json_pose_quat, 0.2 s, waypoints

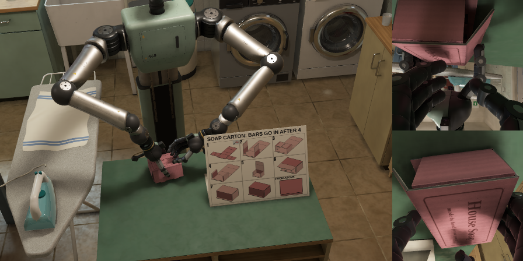R 451 -108 49, -9 37 -92, -100 -4 8, 99, tips 0 -58 146, 23 57 147, 0 58 147, -23 59 147. L 476 -60 104, -5 -84 -53, 100 -6 -1, 30, tips 0 25 145, 23 -23 147, 0 -23 147, -23 -23 147. Base. Camera 1971 -324 1561, -73 18 -66, 27 96 -4
{"right": {"position": [0.451, -0.108, 0.049], "rotation": [0.105, -0.701, 0.686, 0.166], "gripper": 0.099, "thumb": [0.000, -0.058, 0.146], "index": [0.023, 0.057, 0.147], "middle": [0.000, 0.058, 0.147], "ring": [-0.023, 0.059, 0.147]}, "left": {"position": [0.476, -0.060, 0.104], "rotation": [0.330, 0.635, 0.602, -0.353], "gripper": 0.030, "thumb": [0.000, 0.025, 0.145], "index": [0.023, -0.023, 0.147], "middle": [0.000, -0.023, 0.147], "ring": [-0.023, -0.023, 0.147]}, "base": [0.000, 0.000, 0.000]}

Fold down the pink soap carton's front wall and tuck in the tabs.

{"right": {"rotation": [0.104, -0.701, 0.686, 0.167], "gripper": 0.081, "thumb": [0.000, -0.044, 0.147], "index": [0.023, 0.051, 0.148], "middle": [0.000, 0.049, 0.148], "ring": [-0.023, 0.050, 0.148]}, "left": {"thumb": [0.000, 0.024, 0.144], "index": [0.023, -0.024, 0.147], "middle": [0.000, -0.023, 0.146], "ring": [-0.023, -0.023, 0.146]}}
